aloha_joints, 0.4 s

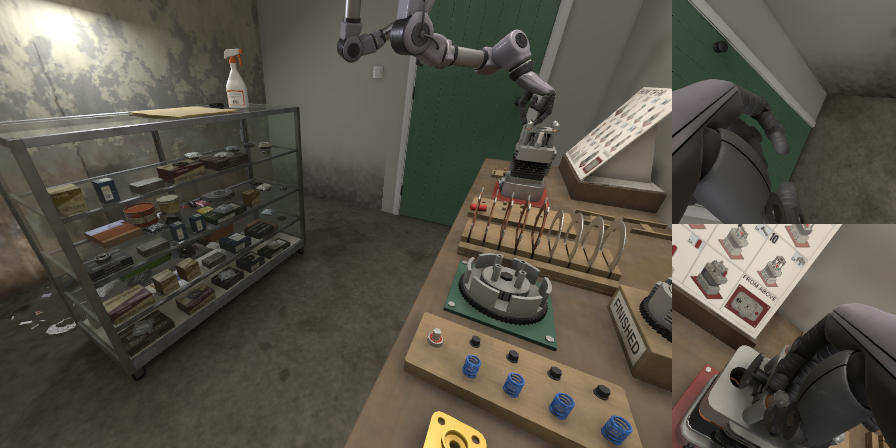R joints -8 -4 94 -36 -63 59, 404 -321 1031, 0 0 -100, 63 -78 0, 11, tips 14 32 124, 22 60 125, 5 56 126, -12 42 56, -28 40 51. L joints -5 14 126 10 -83 8, 430 315 1196, 0 0 -100, -100 0 0, 13, tips 15 -27 109, 23 -66 110, 5 -43 74, -11 -40 66, -27 -37 59. Torso joints 772. Base. Camera -475 -995 1143, 30 84 -46, 94 -33 1
[-0.094, 0.246, 2.200, 0.182, -1.450, 0.148, 0.14, 0.015, -0.027, 0.109, 0.023, -0.066, 0.110, 0.005, -0.043, 0.074, -0.011, -0.040, 0.066, -0.027, -0.037, 0.059, -0.148, -0.078, 1.633, -0.624, -1.107, 1.038, 0.11, 0.014, 0.032, 0.124, 0.022, 0.060, 0.125, 0.005, 0.056, 0.126, -0.012, 0.042, 0.056, -0.028, 0.040, 0.051, 0.772, 0.000, 0.000, 0.000]

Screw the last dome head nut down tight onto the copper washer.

[-0.094, 0.244, 2.200, 0.181, -1.450, 0.148, 0.14, 0.015, -0.027, 0.108, 0.023, -0.066, 0.110, 0.005, -0.043, 0.074, -0.012, -0.040, 0.065, -0.027, -0.038, 0.059, -0.234, 0.111, 1.787, -0.024, -0.922, 0.220, 0.27, 0.015, 0.027, 0.124, 0.023, 0.066, 0.125, 0.005, 0.068, 0.125, -0.012, 0.041, 0.063, -0.027, 0.038, 0.058, 0.772, 0.000, 0.000, 0.000]
